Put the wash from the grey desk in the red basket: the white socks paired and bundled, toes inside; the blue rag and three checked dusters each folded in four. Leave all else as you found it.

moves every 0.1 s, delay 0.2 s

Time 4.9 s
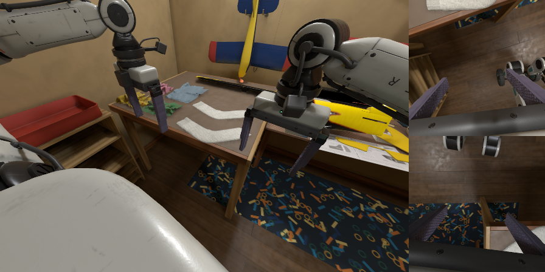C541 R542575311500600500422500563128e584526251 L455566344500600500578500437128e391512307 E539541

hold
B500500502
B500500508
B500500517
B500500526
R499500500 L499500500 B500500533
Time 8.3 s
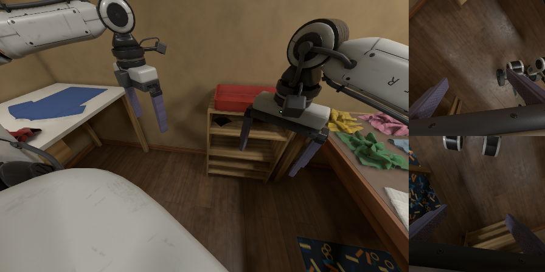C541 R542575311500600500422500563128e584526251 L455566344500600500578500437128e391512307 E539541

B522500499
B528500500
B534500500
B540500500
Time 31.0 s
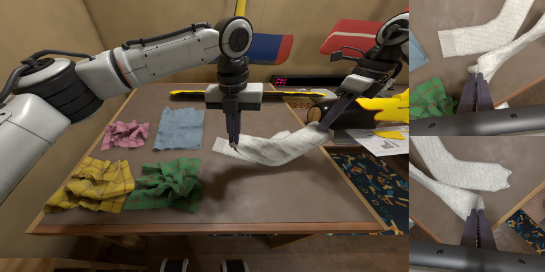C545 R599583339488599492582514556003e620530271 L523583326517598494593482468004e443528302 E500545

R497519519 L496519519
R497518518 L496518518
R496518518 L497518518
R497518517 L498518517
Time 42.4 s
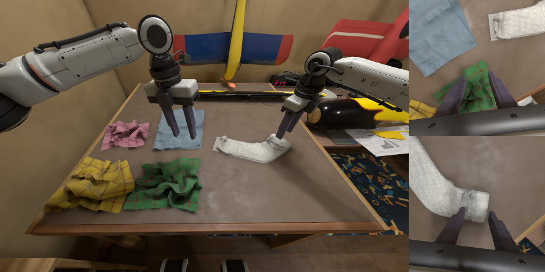C545 R581596348499600499583501556056e612534281 L484580329513599495594486468050e411529297 E500545

R503500502
hold
R500500500500500500500
hold
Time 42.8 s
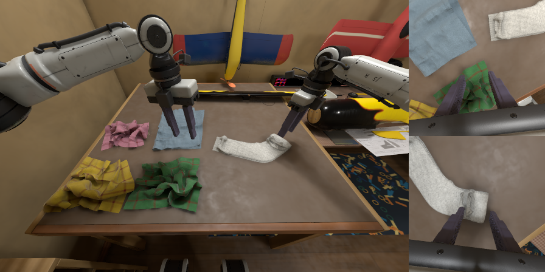C545 R582596349491599494582510556056e611535282 L484580329513599495594486468050e411529297 E500545

R500500500
R500501500500500500494
R502507501499500501500
R504514503498500503488
R504518503497500504500
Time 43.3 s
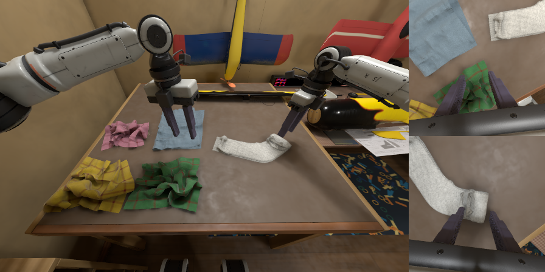C545 R582597349491599494582511556056e611535282 L484580329513599495594486468050e411529297 E500545

R504520503498500503500
R503519502499500502500
R501517501
R500514500
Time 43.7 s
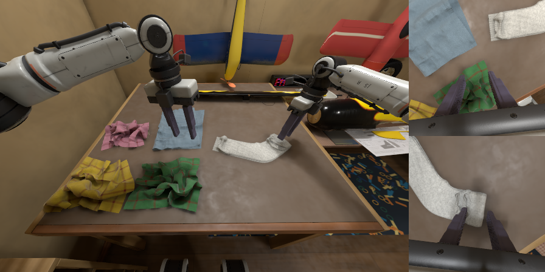C545 R584605350486599491581517556044e609539284 L484580329513599495594486468050e411529297 E500545

R500512500500500500488
R499507499
R497503498500500499477
R496503497
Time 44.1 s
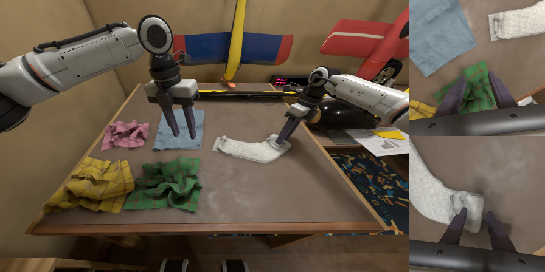C545 R584611351485598490581518556044e609541284 L484580329513599495594486468050e411529297 E500545

R497503497500500500490
R498504498500500500490
R498504498500500500492
R498505498500500500494
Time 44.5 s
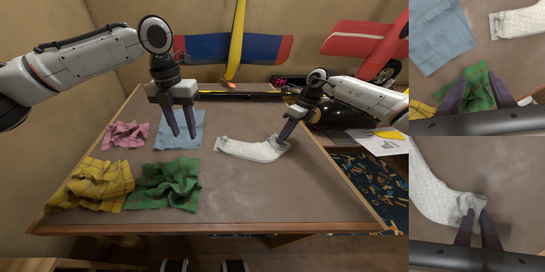C545 R582610350485598490581518556012e609541283 L484580329513599495594486468050e411529297 E500545

R499505498
hold
hold
hold
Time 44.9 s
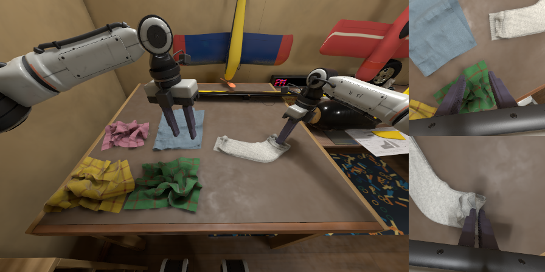C545 R582610349485598491581518556007e610541283 L484580329513599495594486468050e411529297 E500545

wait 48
R498496498501501497500
R497487497503502494500
R497479498505504492500e507485495
R496475498506505492500e506484495
R494480498506504491500e503487497
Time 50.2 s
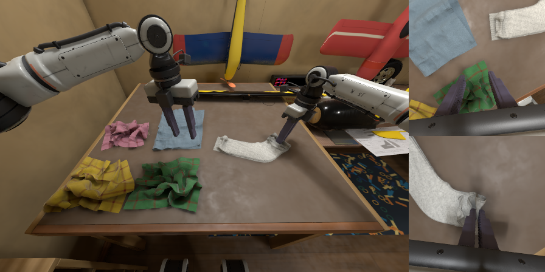C545 R581607348491599494583511554007e612538281 L484580329513599495594486468050e411529297 E500545

R493488497506505490500
R490493496506506488500
R489495495506506487500
R487497494506506487500
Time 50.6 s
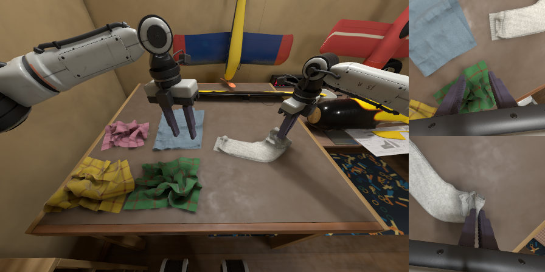C545 R577599347508600505588490547007e612533281 L484580329513599495594486468050e411529297 E500545

R486498494506507487500
R486498494506508486500
R486499494506508485500
R485504494505508485500
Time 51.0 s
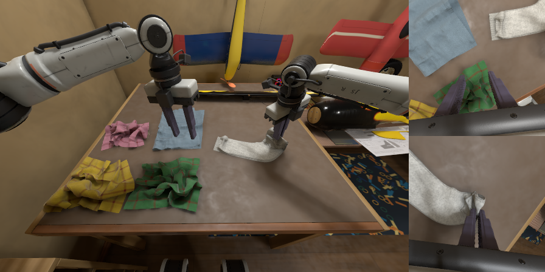C545 R571598344530595512588468535007e606531286 L484580329513599495594486468050e411529297 E500545

R485508494505508485500e467495519
R485512494504509485500e461494520 Le499498499
R485512494504509485500e456496519
R486513494504507487500e459498515
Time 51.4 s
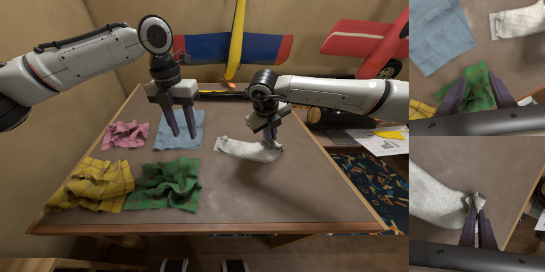C545 R565601342553584513581446521007e592529294 L484579329513599495594486468050e411528297 E500545

R490510495503506490500e467499510
R495505498501503495500e481499505
R498502499500501499500
R500500500
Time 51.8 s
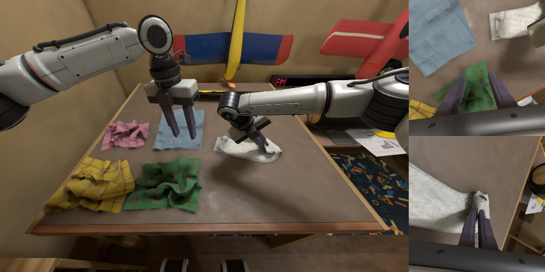C545 R560605340566574511573433512007e577529299 L484580329513599495594486468050e411528297 E500545

hold
hold
hold
hold
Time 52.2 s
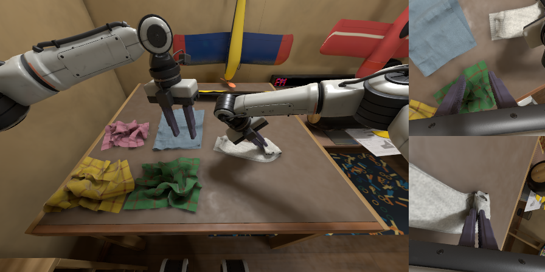C545 R560605340566574511573433512007e577529299 L484579329513599495594486468050e411528297 E500545

hold
R496501499
R493501499e490496502
R491501498e488493502
R492501498500500500505e491494501
R495501499
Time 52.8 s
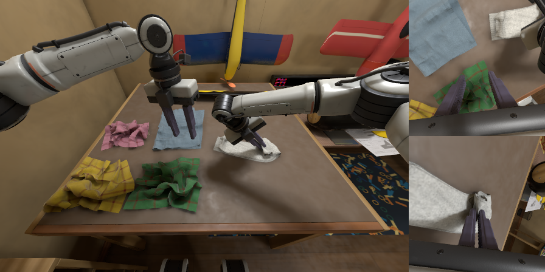C545 R557605339566574511573433512007e574527299 L484580329513599495594486468050e411528297 E500545

R497500500500500500508
hold
hold
hold
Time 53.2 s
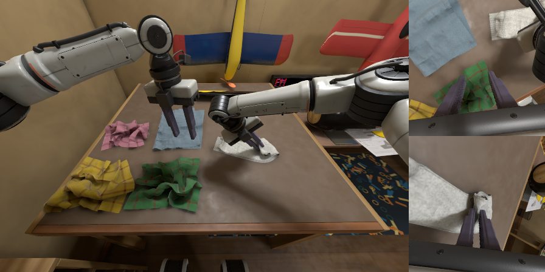C545 R556605339566574511573433512015e573527300 L484580329513599495594486468050e411528297 E500545

R500501500500500500508
hold
R499499500500500500505
R497496500500500501500
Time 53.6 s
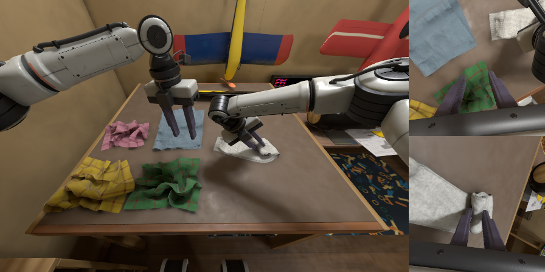C545 R556606339566574511573433512023e573527300 L484580329513599495594486468050e411528297 E500545

R494492499500500503503
R490485498499500507500
R488479498498500511503e511483495
R491482498497500513500e516483493
